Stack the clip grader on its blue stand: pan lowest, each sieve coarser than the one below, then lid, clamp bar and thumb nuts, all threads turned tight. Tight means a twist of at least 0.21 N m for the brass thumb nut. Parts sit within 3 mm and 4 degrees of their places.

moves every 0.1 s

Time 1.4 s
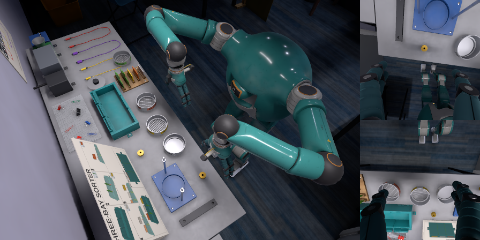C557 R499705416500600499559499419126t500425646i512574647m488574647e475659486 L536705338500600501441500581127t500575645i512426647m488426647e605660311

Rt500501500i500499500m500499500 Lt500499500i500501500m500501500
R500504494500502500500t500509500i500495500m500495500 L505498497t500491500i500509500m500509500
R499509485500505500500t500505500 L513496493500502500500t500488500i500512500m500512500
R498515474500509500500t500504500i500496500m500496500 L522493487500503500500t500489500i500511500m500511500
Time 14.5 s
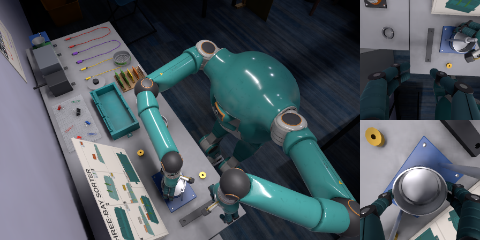C557 R496741325500600500471500404097t500442645i512556646m488555646e471675395 L535698294500600500450500586040t500529646i512472647m488472647e606658278

Rt500498500i500503500m500503500
Rt500497500i500504500m500504500
Rt500495500i500506500m500506500
Rt500496500i500504500
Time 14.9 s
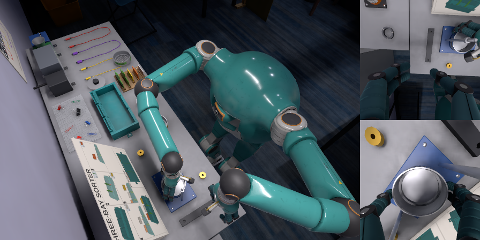C557 R496742325500600500471500404106t500438645i512561646m488561646e471675395 L535698294500600500450500586040t500529646i512472647m488472647e606658278

R500498500t500498500
R500486500m500501500
R500472500
R500459500
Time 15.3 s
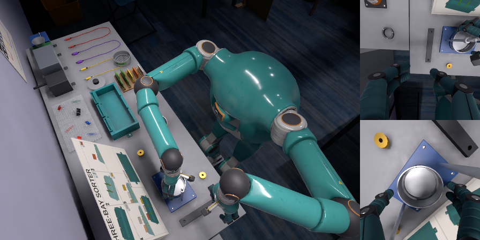C557 R496734325500600500471500404108t500436645i512562647m488562646e471673396 L535698294500600500450500586040t500529646i512472647m488472647e606658278

R500451500e504472502
R500446500
R500445500
R499447502
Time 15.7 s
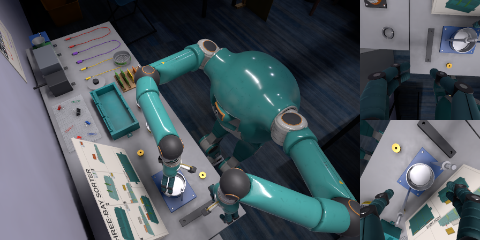C557 R496711325500600500471500404108t500436645i512562647m488562646e473661396 L535698294500600500450500586040t500529646i512472647m488472647e606658279

R498450507500499501500
R493466524500498500500e491479520
R488484541500496500500t500498500i500502500m500502500
R485497551501496500500
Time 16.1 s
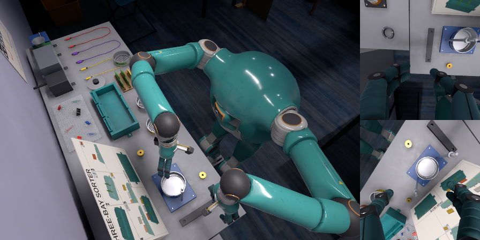C557 R492698338500600499475499403111t500435645i512563647m488563646e469653405 L535698294500600500450500586040t500529646i512472647m488472647e606658278

R486502552501496500500
R486507551501495500500
R486511551501495499500e478506548
R486518550501496499500e481509548
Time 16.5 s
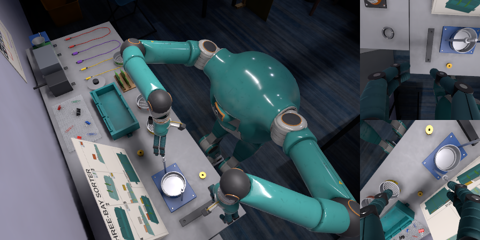C557 R486702360500600499481499402112t500434645i512563647m488564646e458654425 L535698294500600500450500586040t500529646i512472647m488472647e606658278

R487523548501496499500e484512547
R488526545501496500500e487513547
R488530543501496500500e490516545
R488532541500496500500e494515544
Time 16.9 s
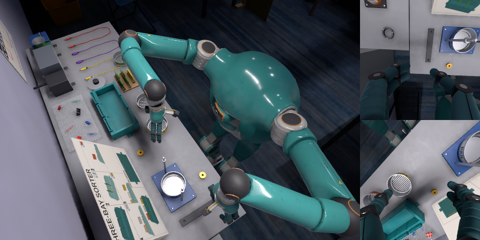C557 R481714379500600500487500401112t500434645i512563647m488564646e453660445 L535698294500600500449500586040t500529646i512472647m488472647e606658279

R489533540500496499500e497514546
R489533540501496499500e500513545
R490532539501497500500
R492525531500498500500
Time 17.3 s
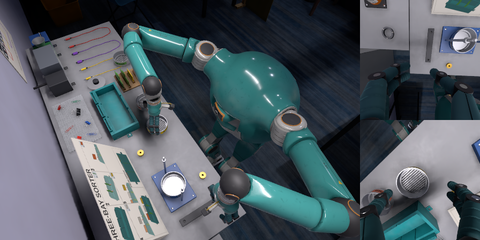C557 R476728396500600500492500400112t500434645i512563647m488564646e452666465 L535698294500600500450500586040t500529646i512472647m488472647e606659278

R494519521500498500500
R497510510
hold
R500500500
hold
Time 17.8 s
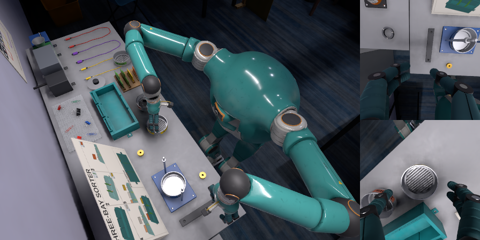C557 R475731400500600500494500400112t500434645i512563647m488564646e454668471 L535698294500600500449500586040t500529646i512472647m488472647e606659278

hold
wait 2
R500509500
R500520501
R500526502
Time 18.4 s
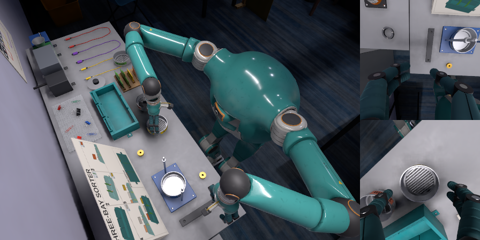C557 R475735400500600500493500400112t500434645i512563647m488564646e453669471 L535698294500600500450500586040t500529646i512472647m488472647e606659278

R500525501
R500520500
R500515500
hold
